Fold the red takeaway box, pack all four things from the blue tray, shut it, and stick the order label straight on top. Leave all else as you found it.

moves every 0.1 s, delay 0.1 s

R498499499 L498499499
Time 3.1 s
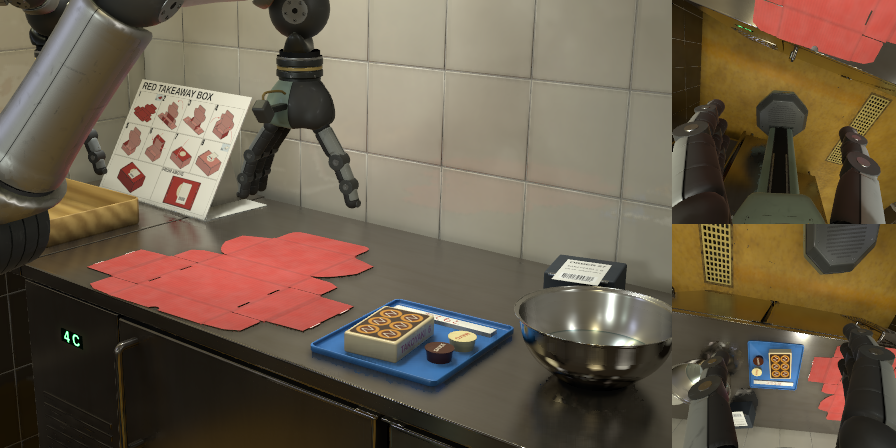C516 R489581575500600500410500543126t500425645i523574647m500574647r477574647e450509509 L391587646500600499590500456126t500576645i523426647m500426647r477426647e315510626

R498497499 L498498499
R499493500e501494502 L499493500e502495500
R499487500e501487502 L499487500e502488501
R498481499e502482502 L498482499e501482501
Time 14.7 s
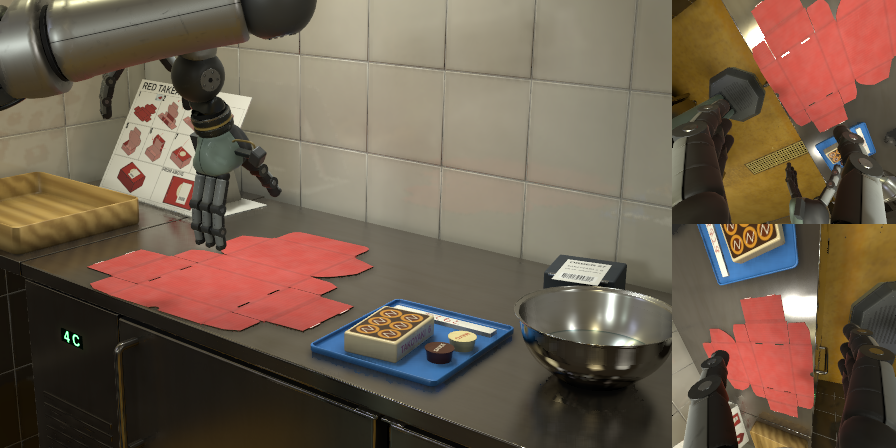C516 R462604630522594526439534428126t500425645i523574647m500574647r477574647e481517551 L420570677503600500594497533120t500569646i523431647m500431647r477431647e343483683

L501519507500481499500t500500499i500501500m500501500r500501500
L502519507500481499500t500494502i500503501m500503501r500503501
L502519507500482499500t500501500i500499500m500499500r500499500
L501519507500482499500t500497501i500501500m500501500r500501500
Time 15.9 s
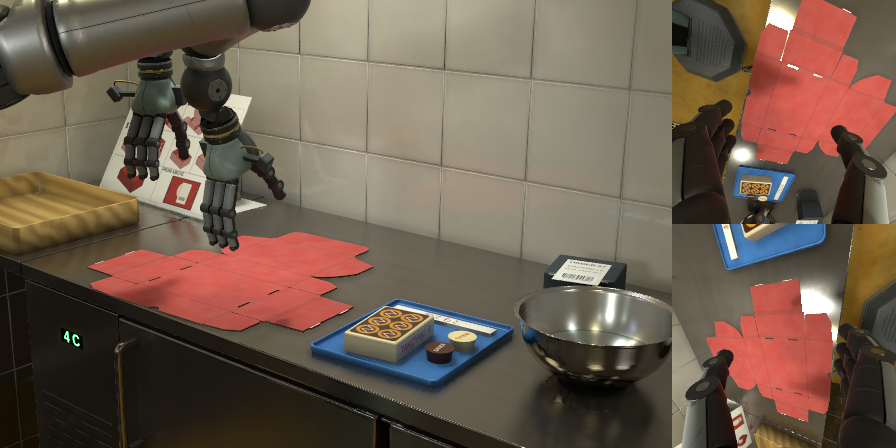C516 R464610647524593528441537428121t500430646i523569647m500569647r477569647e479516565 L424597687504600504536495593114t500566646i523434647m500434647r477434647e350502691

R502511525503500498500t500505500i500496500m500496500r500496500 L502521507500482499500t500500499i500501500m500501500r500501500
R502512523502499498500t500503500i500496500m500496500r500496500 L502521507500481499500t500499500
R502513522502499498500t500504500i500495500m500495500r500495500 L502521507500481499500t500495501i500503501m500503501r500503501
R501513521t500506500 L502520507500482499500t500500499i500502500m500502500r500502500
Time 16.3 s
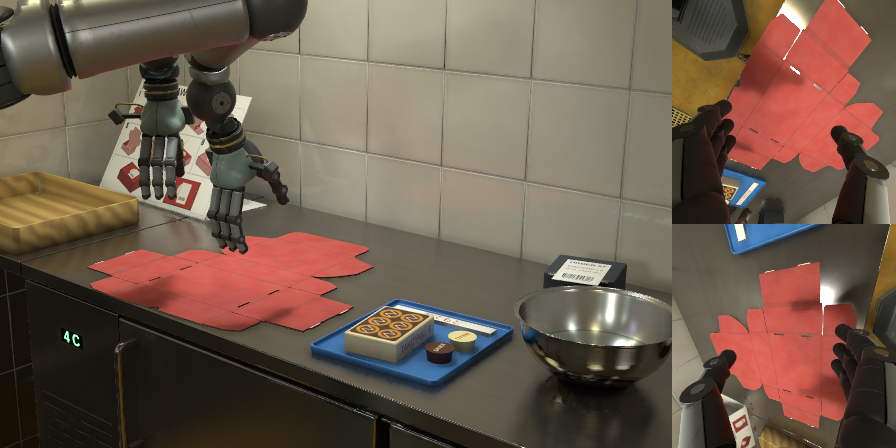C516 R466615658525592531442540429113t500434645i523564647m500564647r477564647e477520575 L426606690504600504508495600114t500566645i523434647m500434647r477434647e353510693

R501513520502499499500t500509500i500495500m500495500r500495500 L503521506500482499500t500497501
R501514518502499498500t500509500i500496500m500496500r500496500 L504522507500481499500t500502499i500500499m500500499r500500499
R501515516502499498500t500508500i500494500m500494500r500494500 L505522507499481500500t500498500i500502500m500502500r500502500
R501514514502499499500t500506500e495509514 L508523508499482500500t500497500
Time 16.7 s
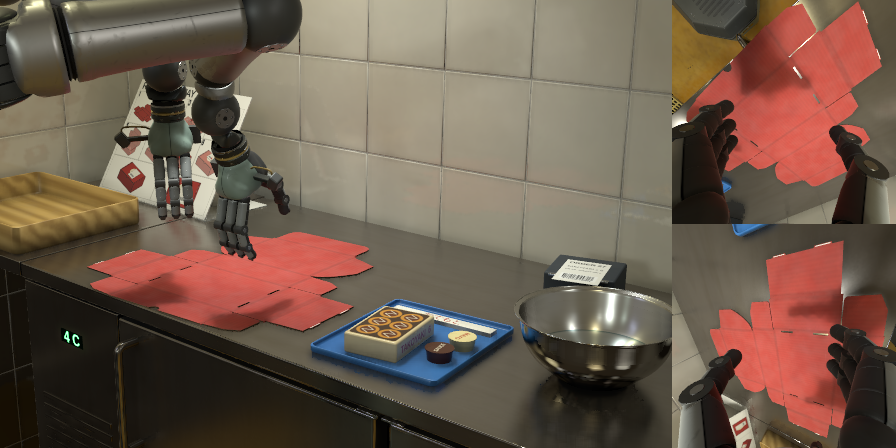C516 R467622667527590533444543429099t500442645i523559647m500559647r477559647e475524582 L428616693503600505480496598110t500564645i523436647m500436647r477436647e356518693

R501515512502500499500t500506500i500495500m500495500r500495500 L509524507499482500500t500490502i500506501m500506501r500506501
R500515510502499498500t500506500i500495500m500495500r500495500 L510524507499482500500t500499500i500502500m500502500r500502500
R500515509502499498500t500506500i500494500m500494500r500494500 L510524506499481500500
R500515508502500499500t500506500 L510524506499481500500t500494501i500504501m500504501r500504501
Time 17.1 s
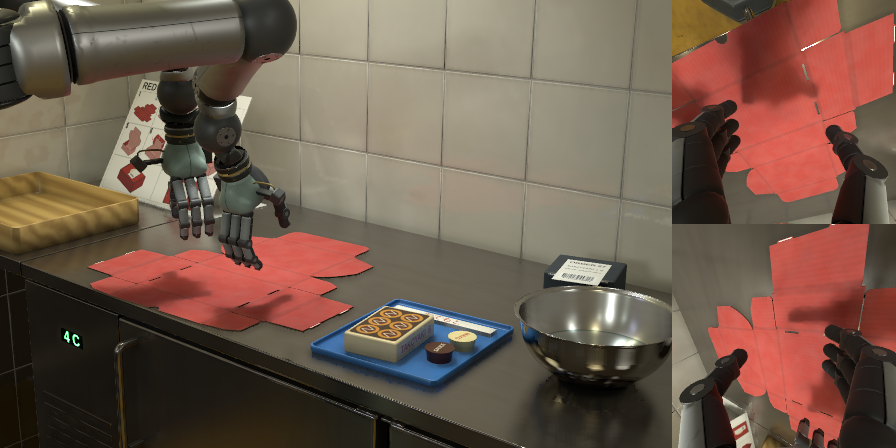C516 R468629673528589536445546430087t500448645i523553647m500553647r477553647e473528587 L432627697501600503453498588101t500559646i523440647m500440647r477440647e362528690

R499516506502499499500t500506500i500495500m500495500r500495500 L508525505499481500500t500501499i500502500m500502500r500502500
R500517504502499498500t500506500i500495500m500495500r500495500 L506525504499481499500t500499499i500504499m500504499r500504499
R499516502502499498500i500495500m500495500r500495500 L505523502499483499500t500499499i500502499m500502499r500502499
R498517501t500499500i500495500m500495500r500495500 L502522501499487500500t500500499i500499500m500499500r500499500
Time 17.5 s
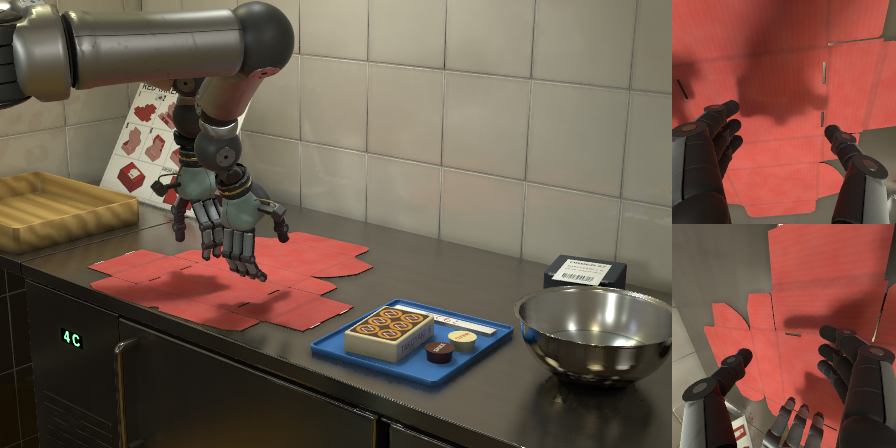C516 R468636676530587538447548431076t500454645i523547647m500547647r477547647e472534589 L436638699500600501430499571098t500559646i523442647m500442647r477442647e368539685

R499517500t500499499i500495500m500495500r500495500 L499522500500492500500t500491501i500503501m500503501r500503501
R499519499501500500500t500500499 L498522500t500500499i500501500m500501500r500501500
R499518500t500502500 L499519499t500497500i500503500m500503500r500503500
R498511499t500501500 L499511499t500492500i500506500m500506500r500506500
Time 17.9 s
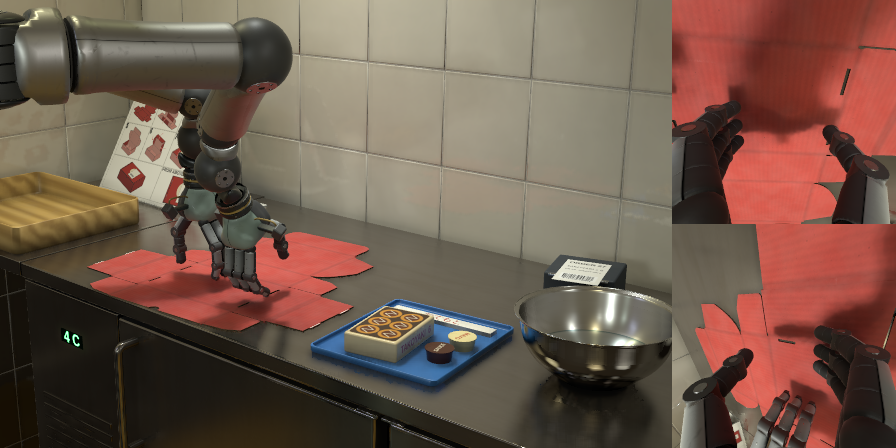C516 R468645677530587540448550431070t500455645i523542647m500542647r477542647e472539590 L437648700499600500421500561092t500555646i523444647m500444647r477444647e372547680

R499503500t500505500i500497500m500497500r500497500 L498503499t500501500i500499500m500499500r500499500
Rt500501500i500499500m500499500r500501500 Lt500503500i500499500m500499500r500499500
Rt500501500i500501500m500501500r500501500 L497499499500499500500
Ri500501500m500501500 Li500498499
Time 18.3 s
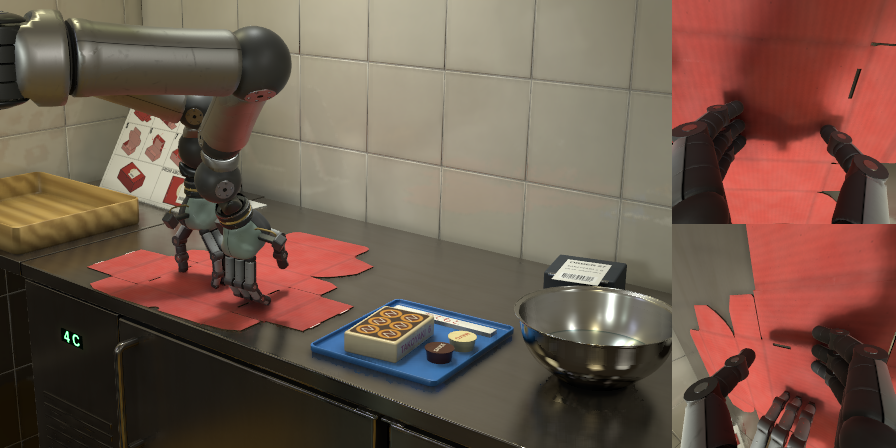C516 R468648677530587540448550431065t500457645i523540647m500540647r477540647e471541590 L438651700500600500421500561090t500554645i523446647m500446647r477446647e372549678

R499500499
R499503499m500501500 L497502499
R499506499r500502500 L497505499
R499506499m500502500 L497506499
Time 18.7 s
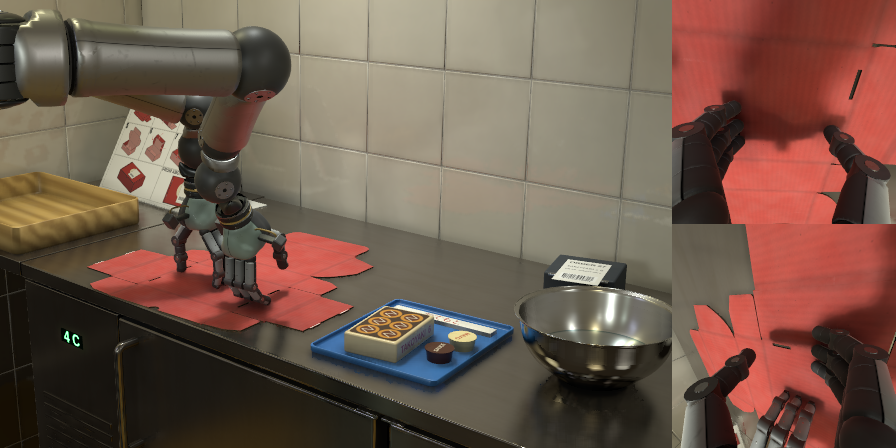C516 R468648677530587540448550431064t500457645i523540646m500539646r477539646e471541590 L438652700500600500420500560094t500557645i523444646m500445647r477445647e372549678

Lm500499500
Ri500503501m500504501r500504501
Ri500504501m500505501r500505501
R498505499r500506501 L496505497
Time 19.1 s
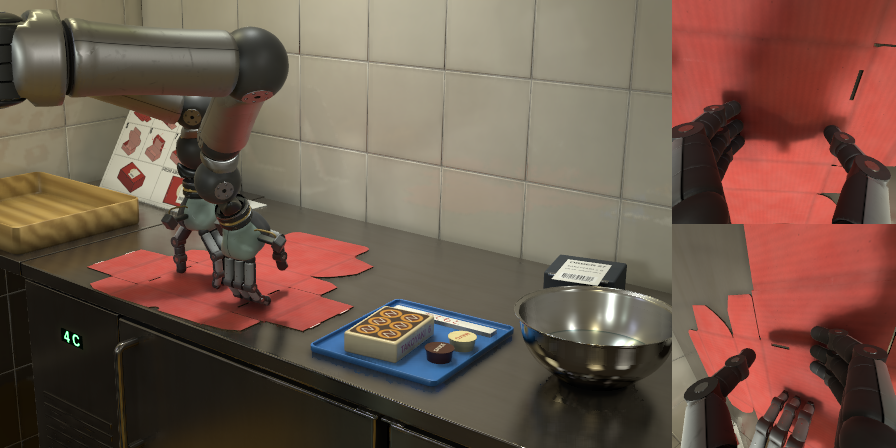C516 R468648676530587540447550431063t500457645i523538646m500538646r477538646e471542590 L438652700501600499420502560094t500557645i523444646m500445647r477445647e372550678

R488505489500501499500i500505501m500506501e500499501 L487506489501501502500r500499500
R477505478500502499500r500507501 L477506479500502502500i500501501e481494523
R471505472500502500500i500507500m500508500 L470506473500503502500
R470505470500502500500i500508500m500509500r500510501 L469505471500503502500m500502500r500501500
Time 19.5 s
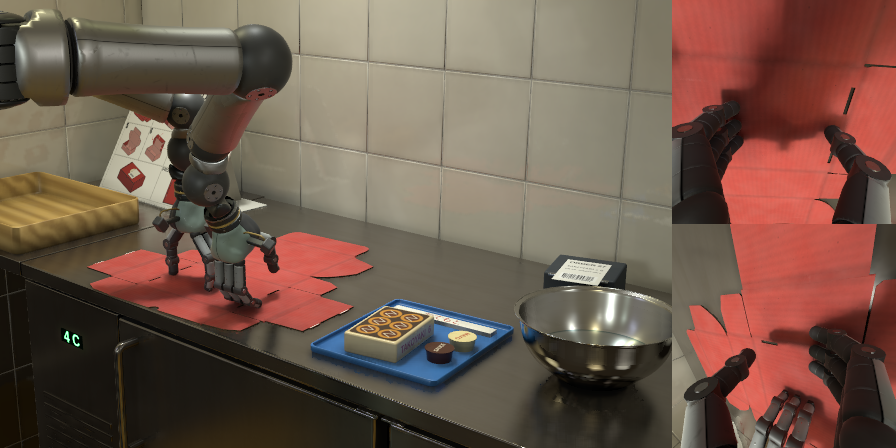C516 R463648671531586539446550432062t500457645i523537647m500537646r477537646e472540590 L433652695501600500421501561097t500558645i523442646m500442646r477443646e367548685

R470505469500502500500i500509500m500510500 L470506471500503502500
R471505470499502500500m500510501r500511501 L471506473500503502500i500504501r500502500
R472505471499502500500i500509501m500510501r500511501 L471505474501503502500i500505501m500502501
R474506474500502499500 L474505477501503502500
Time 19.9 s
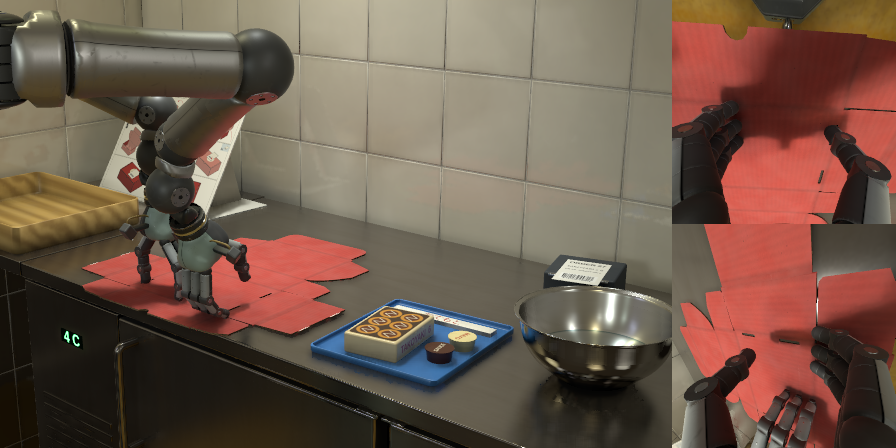C516 R451648659532587538444550434064t500457645i523540646m500539646r477539647e473542587 L422652683502600499423502564096t500557645i523441646m500443646r477443646e356547694

R483506481i500508501m500510501r500511500 L482505484i500506501m500503501r500502500
R492505491i500509500r500512500 Li500507501r500501500
R497500496498500501500 L496507498
R497493496i500509500m500510501r500512500 L496508499
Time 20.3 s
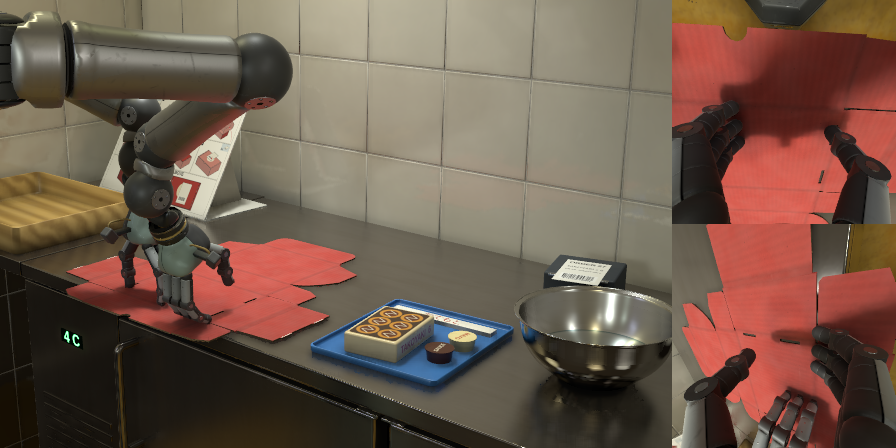C516 R446648654533586538443550435065t500457645i523540647m500540647r477540647e473543588 L417652678502600499424502565096t500558645i523442646m500444646r477445646e352547697

R497489497498499501500r500510500e501490501 L496509499i500507502r500499501
R497487499498499501500t500501500i500499500m500502500r500502500e501488502 L496510499t500499500i500508502
R492489498499499502500i500496500m500498499r500497500
R487491494500499502500m500493499r500492500 Li500508501r500498500
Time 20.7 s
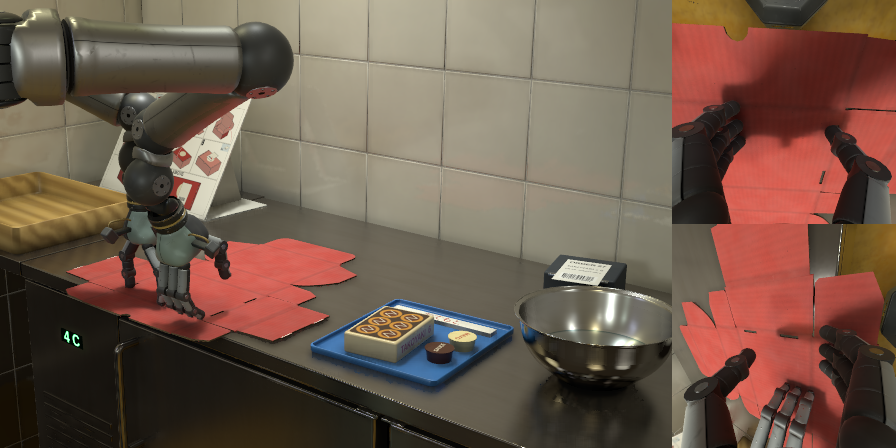C516 R444643653530588536443547433073t500457645i523547647m500549647r477550647e473540588 L417652678503600498424503565096t500558645i523443646m500444646r477446647e352547697

R480492489500500502500i500495500m500497499r500491500
R473493485500500503500t500501500i500495500m500495500r500496500 Lt500498500i500509501r500498500
R465495481500499503500m500495500r500496500 Li500509501m500502501r500497500
R464497480501499502500t500504500i500499500m500497500r500499500
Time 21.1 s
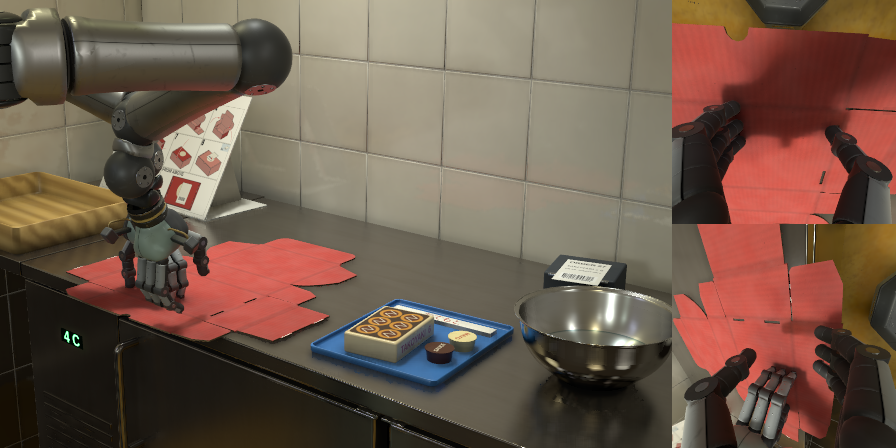C516 R434640647526589536441545432068t500458645i523542647m500543647r477542647e472539589 L417652678503600498424503565095t500558645i523443646m500445646r477446647e351547697

R476498487t500501500i500499500m500499500
R492499496t500501500i500499500m500499500r500499500 Li500510501r500496500
Rt500499500r500498500 Lt500497500
hold
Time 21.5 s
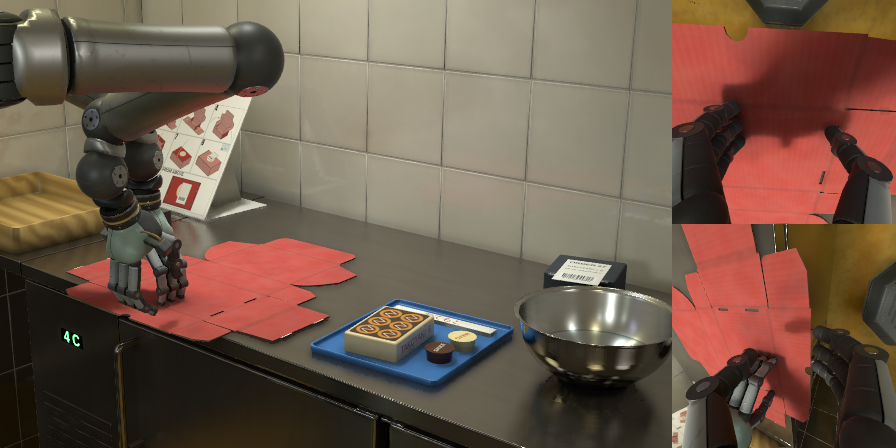C516 R426639643525589537441544432063t500460645i523541647m500541647r477541647e470540593 L417652678503600498424503565095t500558644i523443646m500444647r477446647e351547697

Rm500499500 Li500510501r500496500
Lt500497501
R500500500
R501500500 Lr500496500
hold
Lr500495500
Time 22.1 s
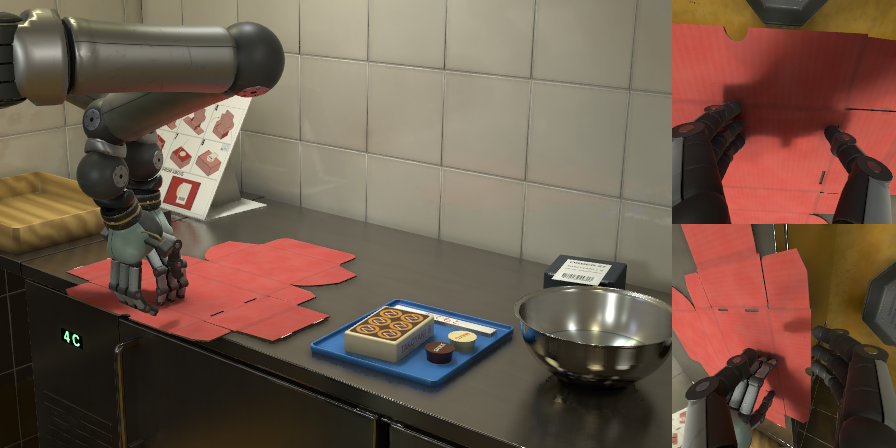C516 R426640643525590537441544432063t500459645i523540647m500540647r477540647e470540593 L417652678503600498424503565095t500557645i523444646m500444647r477445647e351547697

Li500510502
hold
R498505499502500499500t500498500i500501500m500501500r500501500 L496506499
R494515497505499497500e495513506 L496499499t500497501r500499500
R492521496507498496500 L496494499r500503500
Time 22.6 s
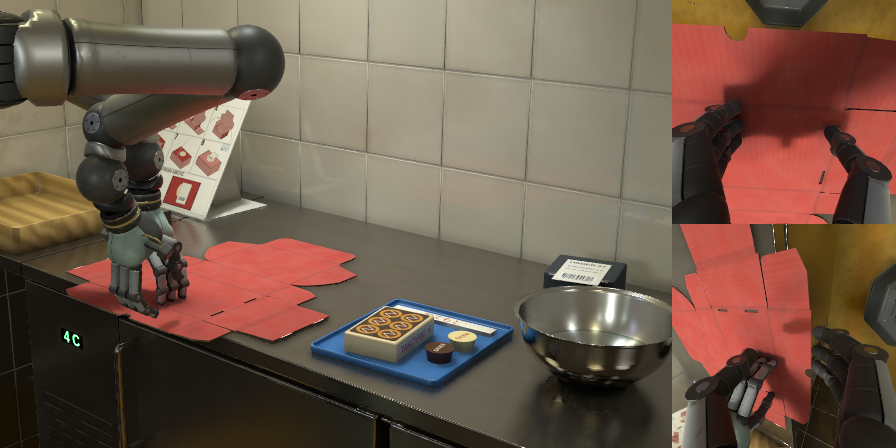C516 R426642642526588539442546433064t500459645i523540647m500540647r477540647e470541593 L417652678502600498424503565094t500557645i523445647m500444647r477441647e352547697

R493521498507498497500 L498491500t500499501m500501500
R495520500506499498500 L506491507t500501500i500497499m500499499r500503500e510492495
R497517500505499499500 L518495521501498501500t500502500i500492499e517494489
R499513501504499499500 L525500530t500502499
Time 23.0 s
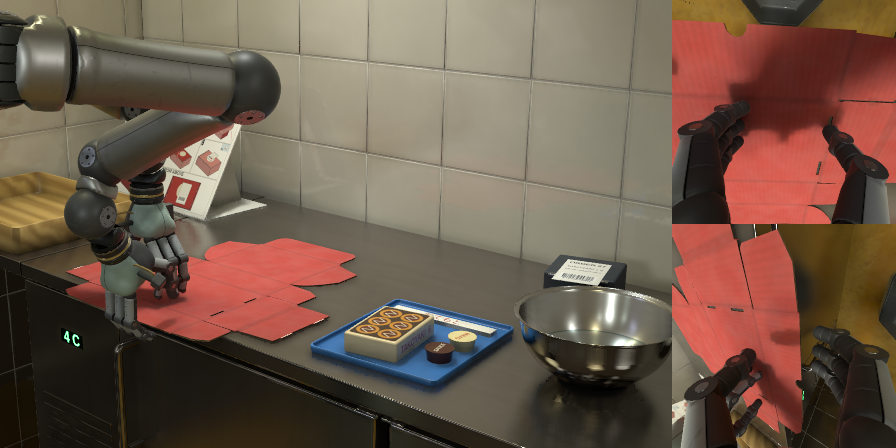C516 R424651642528583547445555437065t500458645i523541647m500541647r477540647e468550594 L418649681500600500424500565092t500556646i523452648m500446647r477444647e353544696

R502506503 L525506531500498500500m500499500
R503502507501500500500 L517510522i500497499
R506500510501500500500 L507510510
R509499512 L500508501
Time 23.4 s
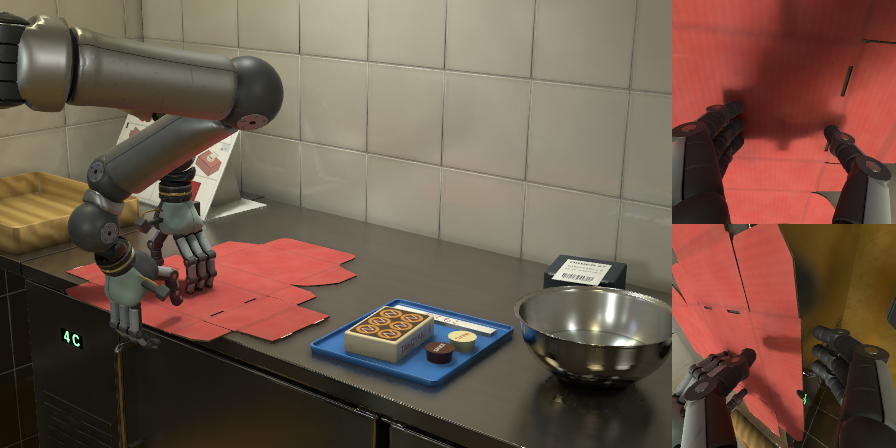C516 R426654645529582550446557438065t500458645i523541647m500541647r477540647e468551593 L428651692500600499423500563094t500557645i523445647m500445647r477444647e361546690

R512498516 L497509500
R510492513e507498490 L498510500r500501500
R505479505e508497488
R502471501499500501500
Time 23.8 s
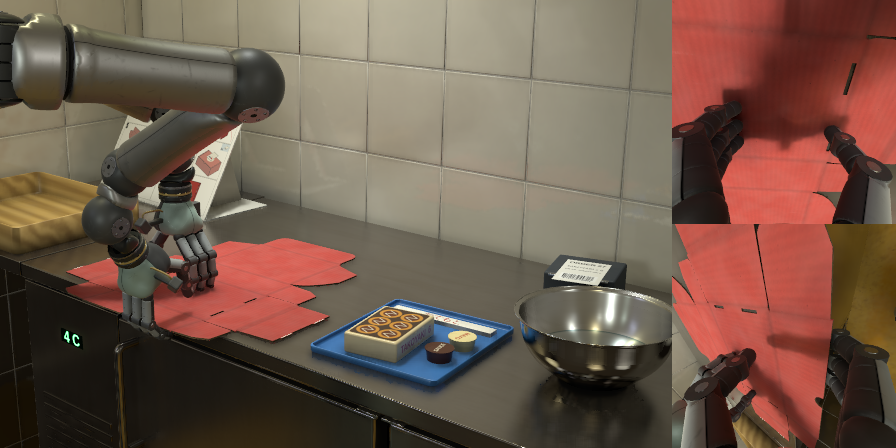C516 R430651650529581550446557438066t500458645i523541647m500541647r477542647e470549591 L428652692501600499423502563095t500557645i523445646m500444646r477444646e361547690

R504469505497500503500
R508473512495500504500i500499500m500498500r500497499 Li500499501r500501501
R514476519494500505500r500496499 Lt500499501
R518481523494500505500t500502500i500499500m500499500r500500499
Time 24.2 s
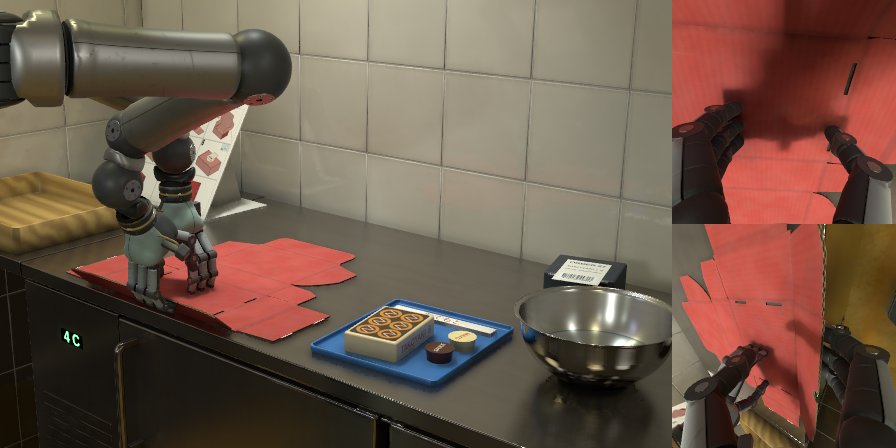C516 R432640653525585546444552435068t500458645i523542647m500543647r477544647e472542588 L428652692501600498423502563095t500558644i523445646m500445646r477444646e361547690

R518488523495500505500t500508500i500496500m500496500r500497500
R517494522496500504500t500514498i500492499m500492499r500493500 Lm500500501
R516499520496500503500t500521496i500487499m500487499r500488500 Lr500502501
R514503518497500502500t500515497i500488499m500489499r500490499
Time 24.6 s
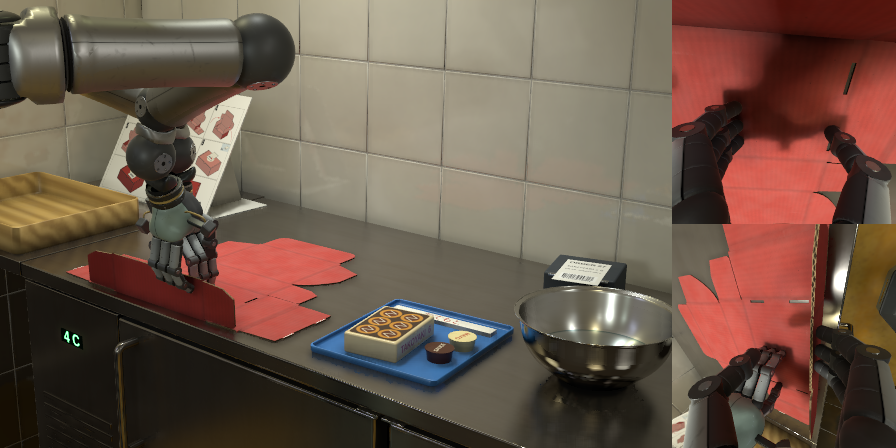C516 R439636662520590540441543432058t500466644i523542647m500542647r477542647e474537587 L428652692501600499422502563095t500557645i523445647m500445647r477444647e361547690

R512508516498500502500t500506499i500493500m500494500r500496500
R509508512498500502500t500488502i500497500m500498500r500499500
R504505506 Lr500502500
R498494495498500502500i500496500m500499500
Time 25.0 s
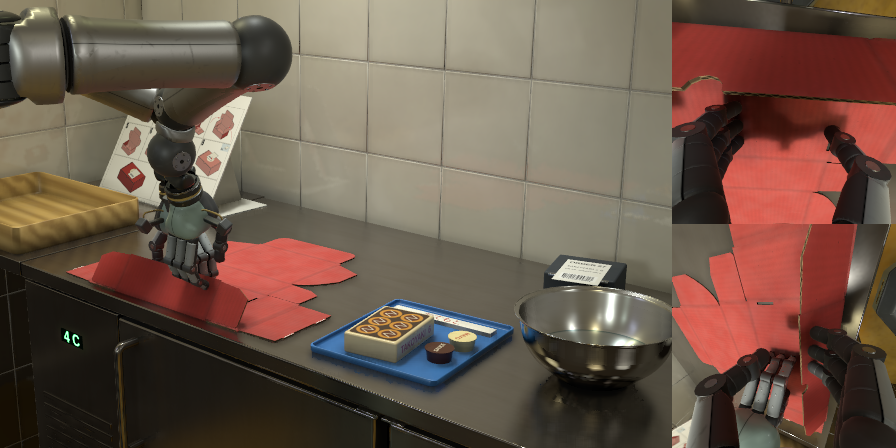C516 R444638667517592536440539430047t500471643i523538647m500536646r477536646e473538588 L428652692501600499422502563095t500557645i523445647m500445647r477444647e361547690

R492478482495499504500t500493501i500497500m500501500r500501500e504481493
R491472470493499507500i500497500m500500501
R493477460493499509500 Li500499500
R497484453493499511500t500500501i500498500m500499500r500499500 Lr500502500
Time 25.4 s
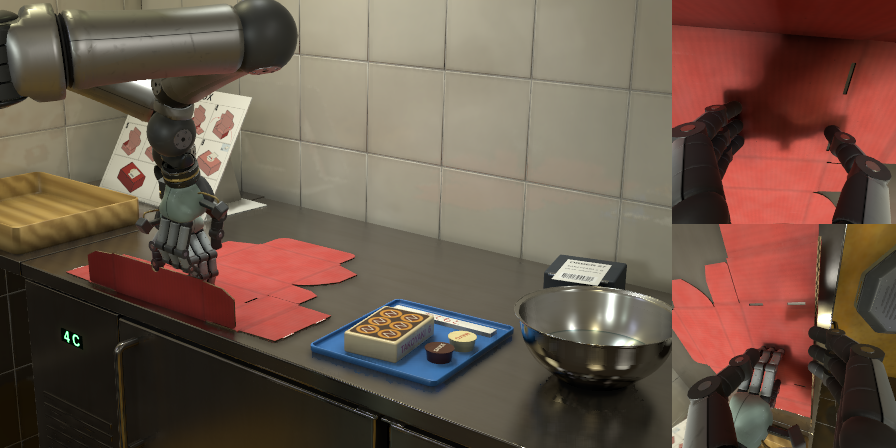C516 R441629658509595529438529427056t500462645i523536647m500536647r477536646e475532585 L428652692501600499422502563095t500557645i523445647m500444647r477444647e361547690

R500491449493499511500t500501500i500500501r500499500
R499498449494499510500i500500501
R495505451497499507500i500501500r500499500
R492514453498499505500t500502500i500499499m500499500
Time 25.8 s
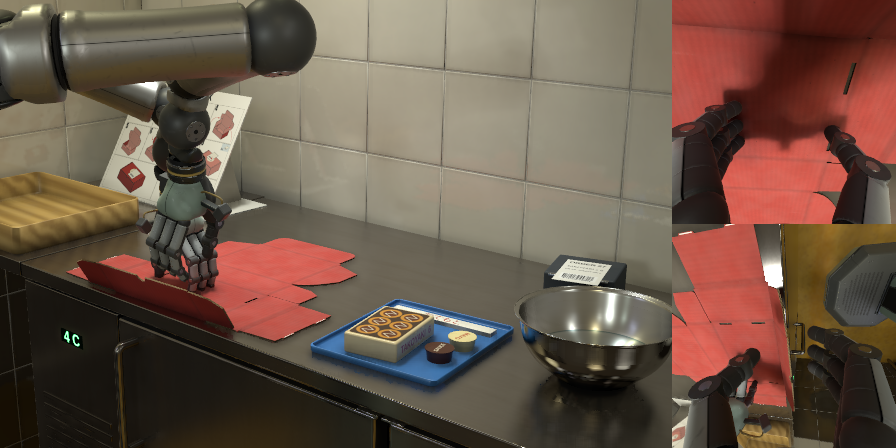C516 R440626636495597522436514424054t500463645i523535647m500535647r477536647e481530565 L428652692501600499422502563095t500557645i523445647m500445647r477445646e361547690

R490522454498499504500t500501500r500499500e504513465
R491520466498500503500r500499500e501510475 Li500498500
R495510484499500502500e501505488 Lt500499500
hold
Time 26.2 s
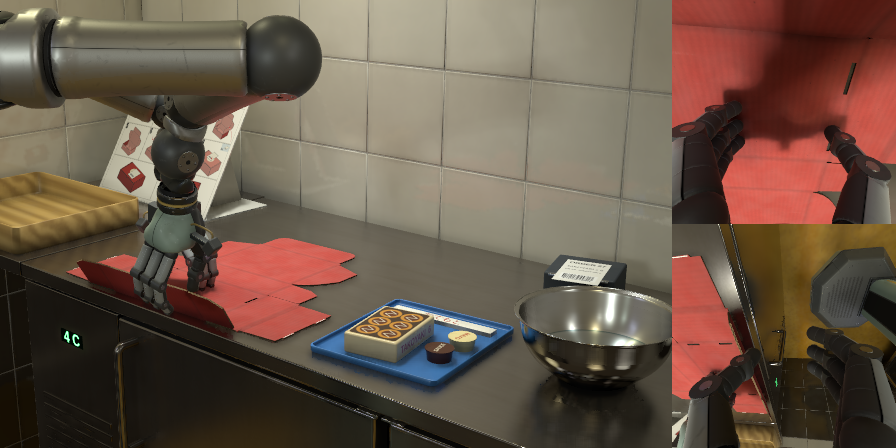C516 R437633619490597520436509424053t500464645i523534646m500534647r477535647e483534550 L428652692501600499422502563095t500557645i523445647m500445647r477445646e361547690

Lm500499500
hold
hold
R503523502500499500500
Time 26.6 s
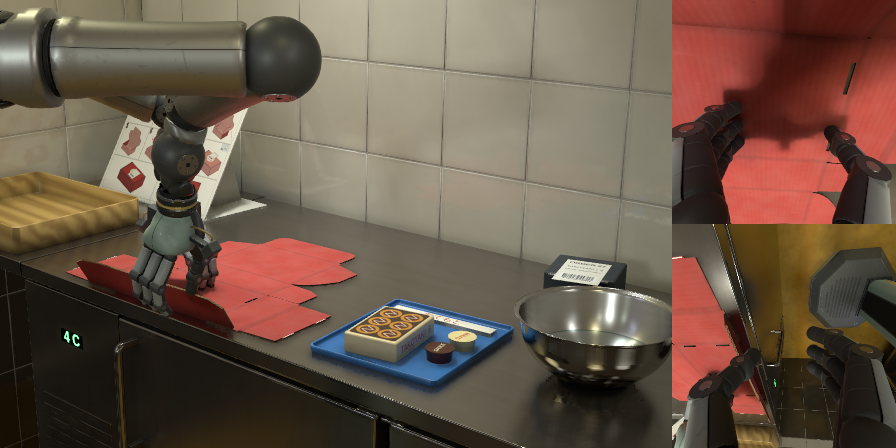C516 R436634619490597520436509423053t500464645i523534646m500534647r477535647e483535549 L428652692501600499422502563095t500557645i523444646m500444646r477445646e361547690

R506543504 Lr500501501
R511537508500499500500 Li500499501
R515519515 Lm500500501
R517503525501500499500
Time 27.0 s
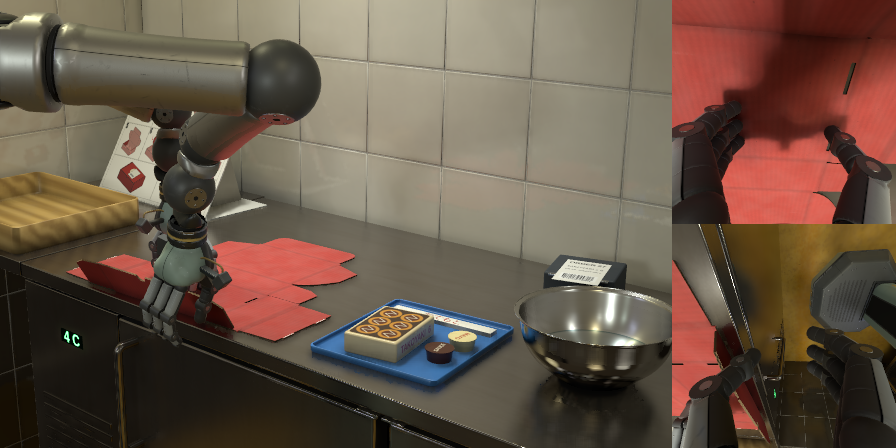C516 R440647622489597519437508423053t500464645i523534646m500534647r477535647e483542551 L428652692501600499422502563095t500557645i523444646m500444646r477445646e361547690

R518493532502500498500t500501500i500499500m500499500r500499500e498493522
R517488537501500497500t500503500m500498500r500498500
R514489539500501497500t500502500 Lt500499501
R507495542499501496500m500499500r500499500
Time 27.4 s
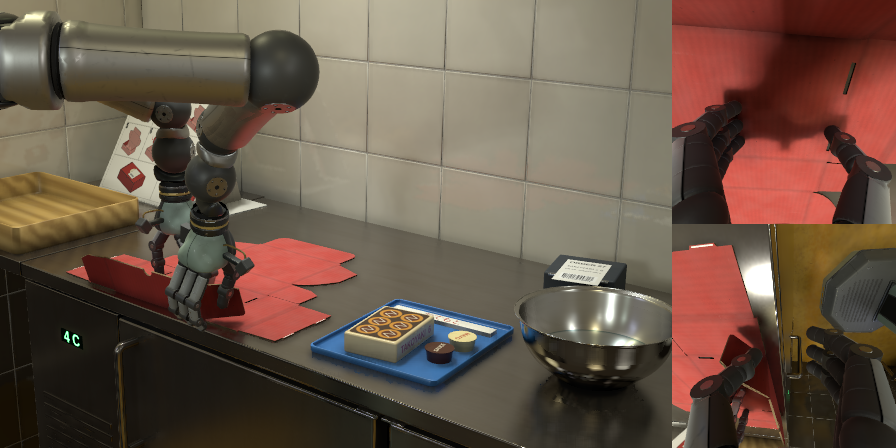C516 R448645636492597521438511423050t500466645i523534646m500533647r477534647e482540559 L428652692501600498422502563095t500557645i523444647m500444647r477445647e361547690

R500500543498500494500t500506499i500497500m500497500r500497500
R487502536497500494500t500513497i500493499m500493499r500493499
R478500526497501494500t500514497i500492499m500492499r500492499
R478500517497501495500t500518495i500489498m500489498r500489498
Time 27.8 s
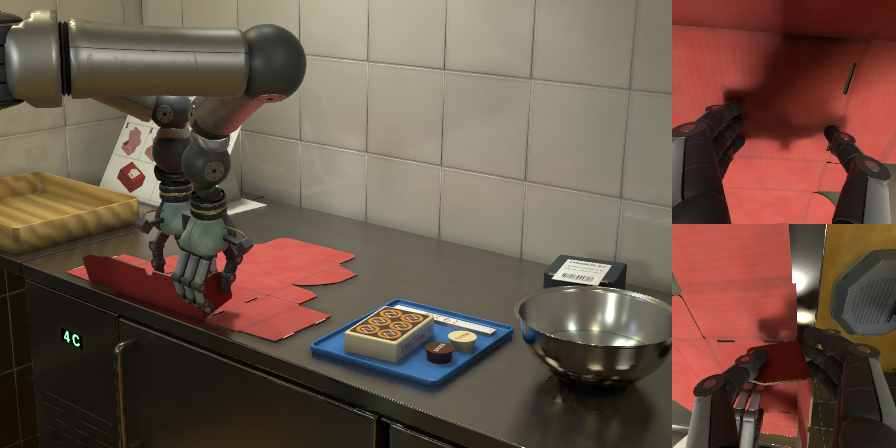C516 R446645651499598518438513423040t500473644i523530646m500530646r477532647e477540578 L428652692501600499422502563095t500557645i523445647m500444647r477445647e361547690

R483499511497500497500t500517494i500490498m500488497r500489497 Lm500500499
R488499507498500498500t500516494i500489498m500486497r500486497 Lt500499500
R490499506t500511497i500489498m500488498r500489498 Li500498500
R493500505499501499500t500505500i500489498
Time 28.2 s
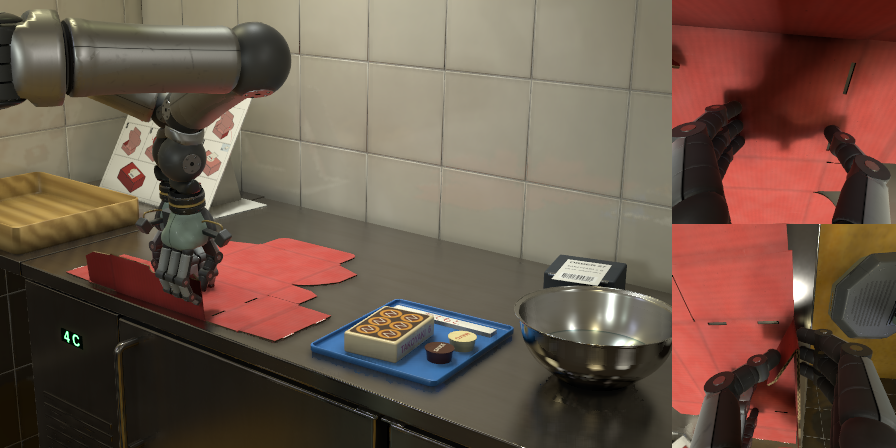C516 R439644655504599514438513422014t500489639i523521645m500521645r477521644e472540589 L428652692501600499422502563094t500557645i523445647m500445646r477445647e361547690

R494500504i500491498m500493499r500494500
R494499503499500499500t500500502i500493499m500495500 Lm500500501
R494499503498500499500i500495500r500497501
R495500502i500497500m500498500r500499500
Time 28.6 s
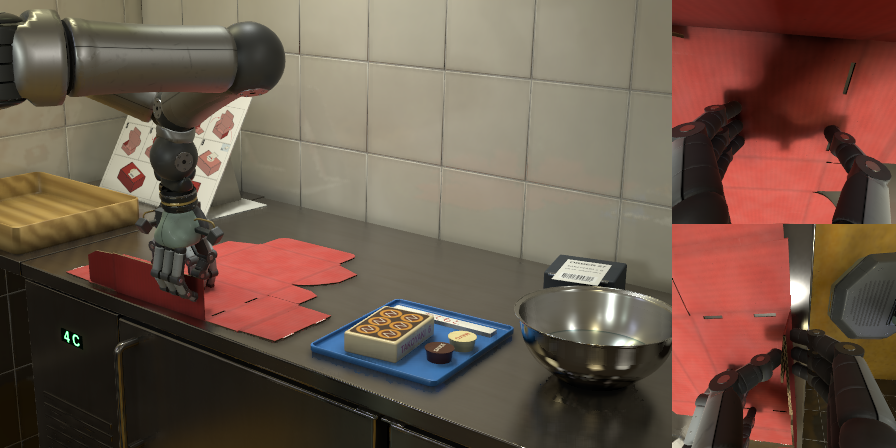C516 R436644656505599512438513422007t500490640i523514644m500515645r477515644e470540593 L428652693501600499422502563095t500557645i523444647m500444646r477445647e361547690

R496500501499500500500t500504499i500495499m500497499r500497500 Li500499500
R496500500499500499500t500506498m500496499
R496500499499500499500t500508497i500494498m500495499r500496499
R495500499499500500500t500511495i500492497m500493498r500494498
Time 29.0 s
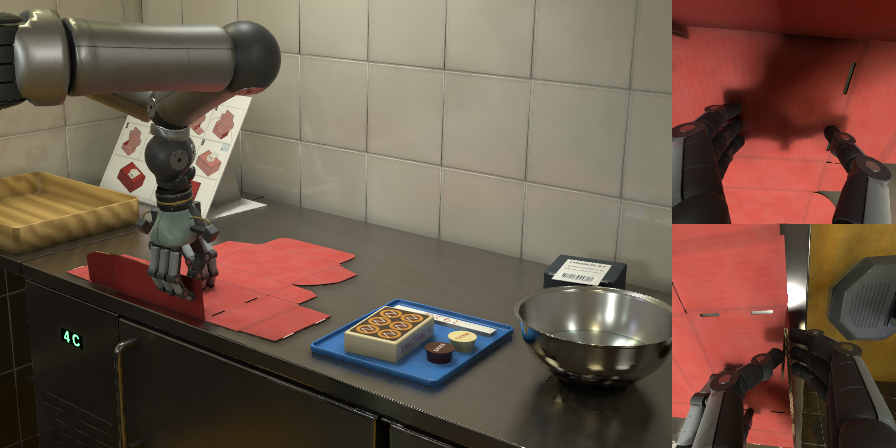C516 R435644656507599510438512422006t500491641i523514645m500514645r477514645e468540595 L428652693501600499422502563095t500557645i523444646m500444647r477445647e361547690

R496500499498500500500i500491497r500493498 L497509499
R497500499t500512495i500489496m500491497r500491497 L497506499
R496500499t500511495 L496504498
R491500495i500489496 L491503493
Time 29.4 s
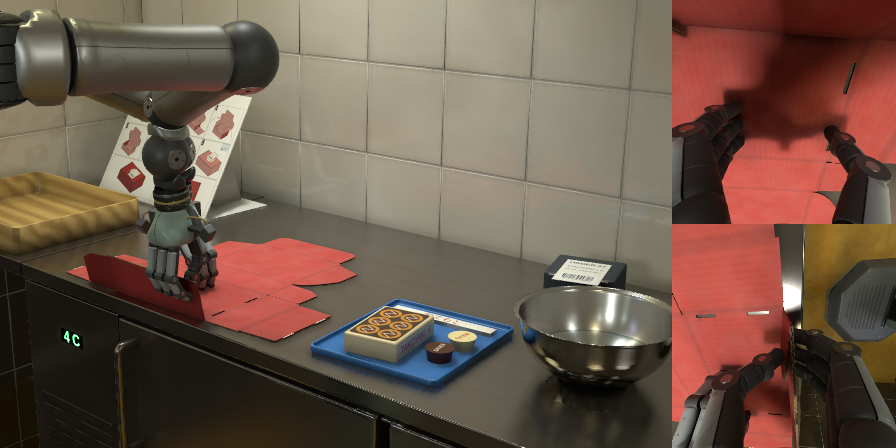C516 R434645655507599508438510422004t500492641i523514645m500514645r477514645e467540597 L428652693501600499422502563095t500557645i523444647m500444647r477444647e361547690

R486500491t500510496r500492498e499497502 L486503488501501502500m500501500r500501500
R483499487500501500500t500509496r500493498e499500501 L482503486501502502500
R482499486e500502500 L481503485t500501500
R484500486500501500500t500508497i500489496m500493498r500494498 L482503485501501501500i500501500
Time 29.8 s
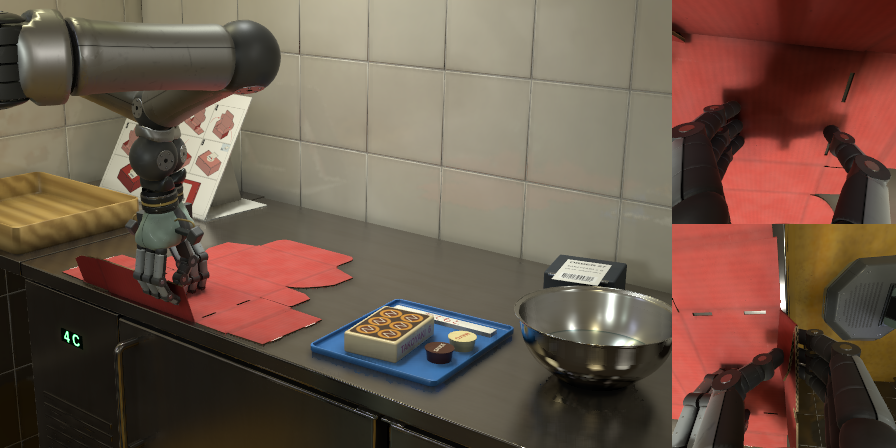C516 R429644652507599508437510423004t500492641i523514646m500514646r477513646e467540597 L423651689501600499423501564094t500556645i523443646m500444646r477444647e357546693

R484500486500501500500t500507498i500490496r500495498 L483503485501502501500
R484499486500501500500t500506498m500494498r500496498 L483503486
R485499487t500505498 L484504486i500502501
R491499492t500505498i500491496m500495498r500497499 L489506491500501502500i500503501m500502500
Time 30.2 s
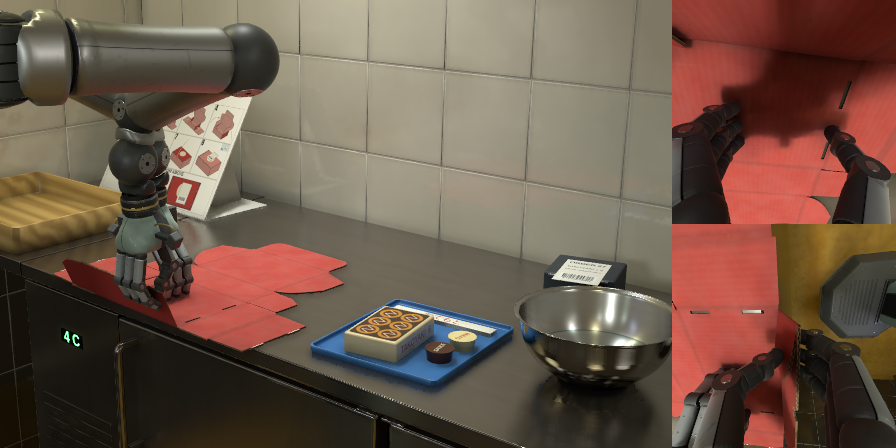C516 R422645646507599509436511424004t500492641i523514646m500513646r477513646e467541597 L418651683501600500424501565095t500557645i523443646m500444646r477444646e353546696

R496499497499500500500 L494509496
Rt500504499r500498500 L496509498
Rm500496499 Lt500499500i500503501
Li500503501m500501501
Rt500505499m500495499 Lr500499500
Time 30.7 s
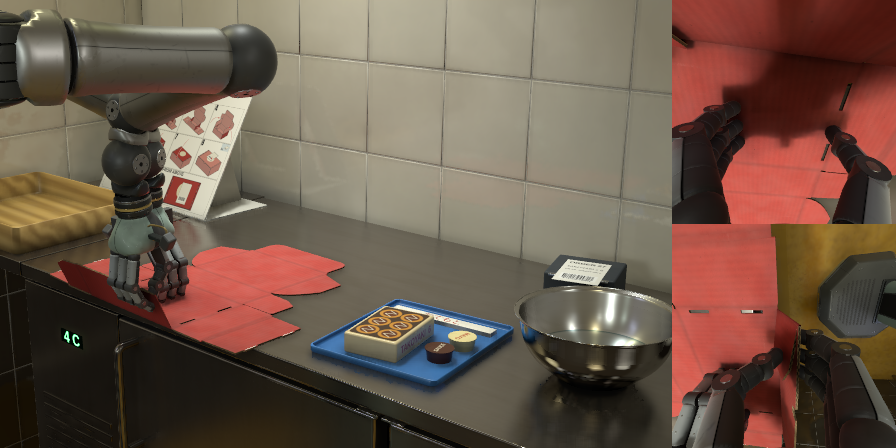C516 R420645645507599508436510424005t500491642i523514646m500513646r477513646e467541597 L417652682501600499424502566096t500558645i523444646m500445646r477445646e352546697

L495508498t500498500
Rt500504499m500496498 L495503498i500504501
L496497498r500499501e504495498
Rt500505499i500490497m500495498 L496496498
Ri500490496 Li500502500
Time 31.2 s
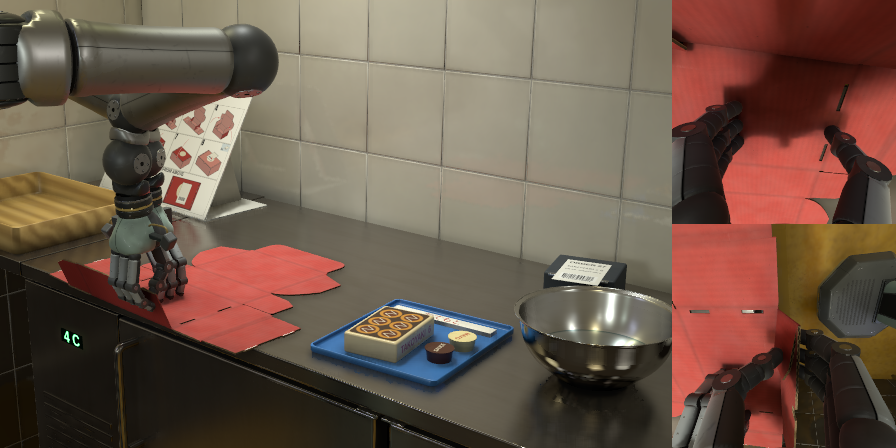C516 R421644645507599508436510424005t500491642i523514646m500513646r477513646e467541597 L416651682500600499425501566094t500557645i523446647m500445647r477444647e352546697

Lt500500501i500499500m500499500r500501500
Li500498499
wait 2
Li500499500
Lt500500499
hold
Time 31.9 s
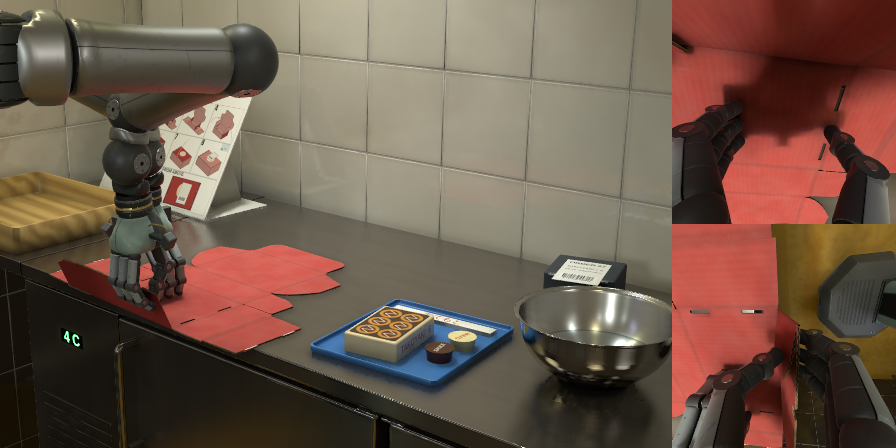C516 R421644645507599508436510424005t500491643i523514646m500513646r477513646e467541597 L415651682500600500425500566094t500557645i523445646m500444647r477445647e352545697

L499501499
L499504499
L499507500
L499509500
L499510500r500499500
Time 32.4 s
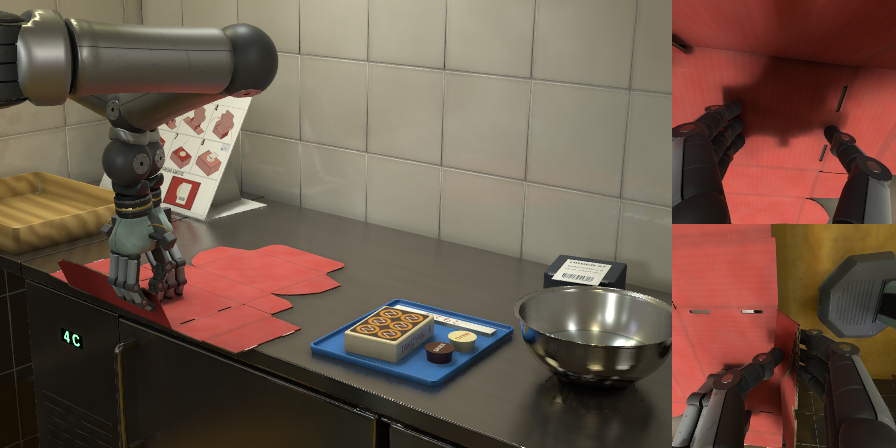C516 R421644645507599508436510424005t500491643i523514646m500513646r477513646e467541597 L416651681500600499425501566094t500557645i523444647m500445647r477445647e352545697

hold
Lm500499500
Lt500500501
R500500500 Lr500498500
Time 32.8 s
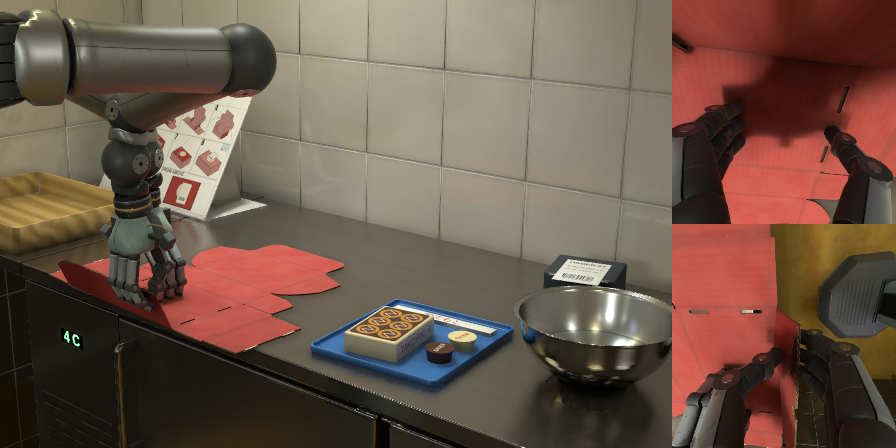C516 R420644645507599508436510424005t500491643i523514646m500513646r477513646e467541597 L416652681501600498425502566094t500557644i523445646m500445646r477445646e351546697

Rt500504499m500496499
hold
Rt500502499i500495498m500498499r500499500
Rt500501500i500499500m500500499r500499500 Lm500498500r500497500
Rt500499500i500501500m500501500r500501500
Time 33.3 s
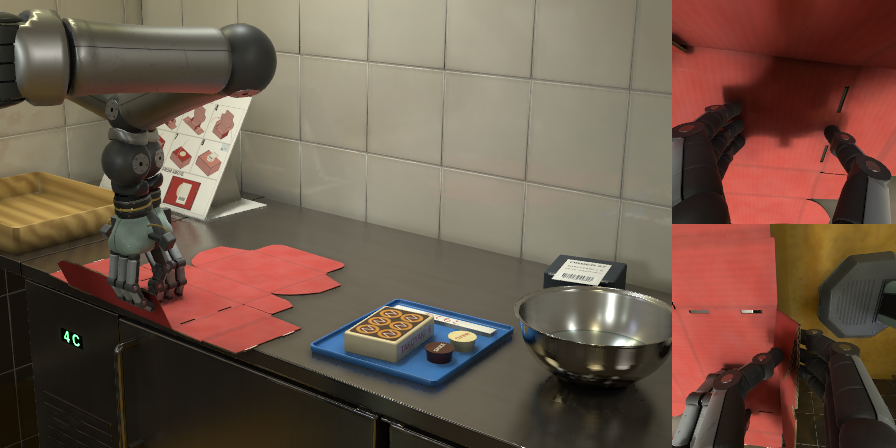C516 R420644645507599508436511424005t500490643i523514646m500513647r477513646e467541597 L416652681501600499425502566094t500557645i523445646m500445646r477446646e352546697

hold
hold
Lr500497500
Rt500496500i500503500m500504500r500504500 Li500499501
Rt500495500i500504499m500505499 Lr500496501
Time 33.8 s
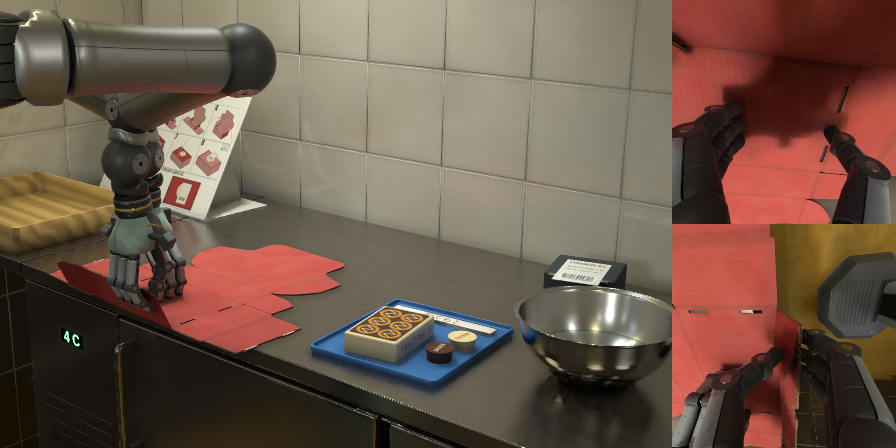C516 R420644645507599508436510424008t500489643i523516647m500515647r477514646e467541597 L416652681501600499425501566094t500557645i523445646m500445646r477445646e352546697

Rt500494500i500505499m500504499 Lm500498501
Rm500501500r500501500
R500495498501500500500t500494500i500503500m500502500r500502500 Lr500496500
R500486495503500500500t500491501m500503500r500503500 Lt500501500m500501500
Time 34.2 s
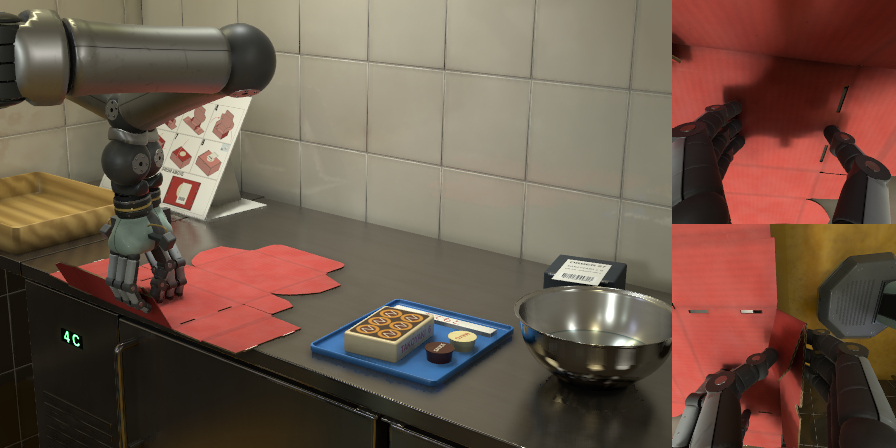C516 R420644645507599508436510424018t500484643i523521646m500519646r477518646e467541597 L416651681501600499425502566096t500557645i523444647m500443647r477445647e351546697

R502480493505500501500t500489501i500503501m500504500r500505500
R504478492505500501500t500488501i500504500m500505500r500506500
R506480493504500501500t500492501i500504500m500505500r500506500 Lm500502500
R507484494504500501500t500496501i500506500m500505500r500506500 Li500499500r500495500
